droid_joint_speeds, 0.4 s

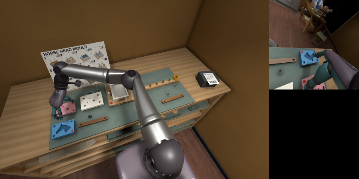R joints -2 87 94 61 -53 86 -77, 471 385 126, -1 0 -100, -77 64 1, 96, tips 15 -12 123, 24 104 125, 6 107 126, -10 40 66, -21 40 60. Torso joints 713. Base. Camera 15 131 752, 59 -20 -78, -32 -95 0

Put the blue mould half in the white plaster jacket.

[-0.57, 0.07, -0.08, -0.41, -0.06, 0.52, -0.88, 0.00, 0.000, 0.000, 0.000, 0.000, 0.000, 0.000, 0.000, 0.000, 0.000, 0.000, 0.000, 0.000, 0.000, 0.000, 0.000, -0.005, 0.000, 0.000, 0.000]
